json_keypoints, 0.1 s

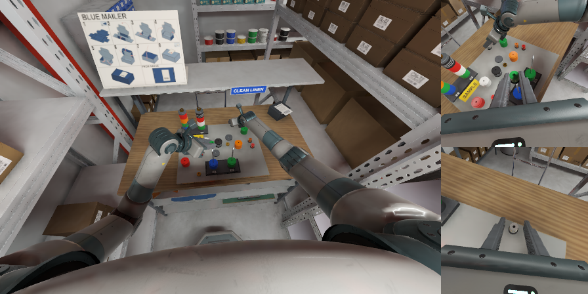R 873 -161 64, 68 18 -71, 26 -97 0, 45. L 539 2 256, 45 -55 -70, -77 -64 0, 21. Base. Head -5 54. Camera 129 -7 798, 58 -5 -81, -9 -100 0
{"right": {"points": [791.0, -182.6, 148.5, 864.8, -129.4, 63.8, 881.3, -191.9, 63.6]}, "left": {"points": [485.3, 67.4, 341.1, 523.6, -11.2, 256.5, 555.3, 14.8, 256.5]}, "base": [0.0, 0.0, 0.000], "head": [-0.087, 0.942]}

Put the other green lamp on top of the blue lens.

{"right": {"points": [791.2, -182.9, 146.0, 865.2, -130.1, 61.2, 881.6, -192.6, 61.2]}, "left": {"points": [485.4, 67.3, 338.2, 526.0, -9.5, 253.6, 553.1, 12.9, 253.6]}, "base": [0.0, -0.1, 0.000]}
